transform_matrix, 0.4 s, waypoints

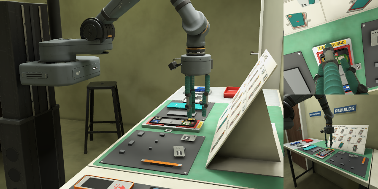R 584 35 53, 0 0 -100, 48 -88 0, 44. Base. Camera 781 -1026 358, -34 91 -22, 94 34 -3
matrix: 0.879 0.476 0.004 0.584 0.476 -0.879 0.002 0.035 0.005 0.000 -1.000 0.053; gripper: 0.044
base: 0.000 0.000 0.000

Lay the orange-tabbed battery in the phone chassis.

matrix: 0.998 0.060 0.003 0.541 0.060 -0.998 0.006 0.182 0.004 -0.006 -1.000 0.055; gripper: 0.075
